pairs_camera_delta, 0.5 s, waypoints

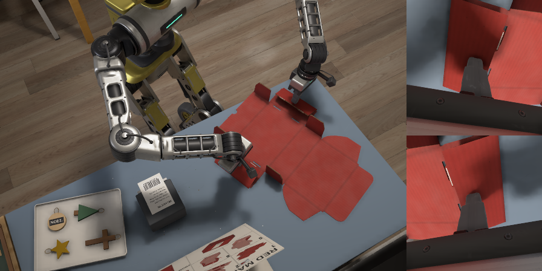R 116 87 1301, 19 30 94, -63 77 -12, 0. L 327 -129 1408, -12 61 78, -65 55 -53, 0. Base. Camera 1235, -4 -47 -88

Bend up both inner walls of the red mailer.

R: position x=-11 y=-19 z=-55 rotation rx=-6.1 ry=-4.3 rz=+2.5 | L: position x=+10 y=-47 z=-41 rotation rx=+4.8 ry=+7.6 rz=+2.6 | base forward=+0 left=+0 turn_left=+0.0
